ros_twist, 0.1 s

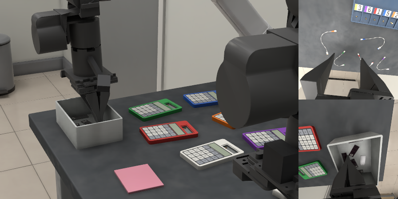R 500 -226 17, -4 1 -100, 100 7 -4, 0. L 400 291 112, -1 2 -100, -1 100 2, 75. Camera 744 605 434, -35 -85 -39, -93 38 1

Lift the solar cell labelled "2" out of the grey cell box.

right_twist: {linear: {x: 0.050, y: 0.080, z: 0.001}, angular: {x: 0.00, y: -0.06, z: 0.05}}
right_gripper: {position: 0.000}
left_twist: {linear: {x: 0.000, y: 0.000, z: 0.000}, angular: {x: 0.00, y: 0.00, z: 0.00}}
left_gripper: {position: 0.075}
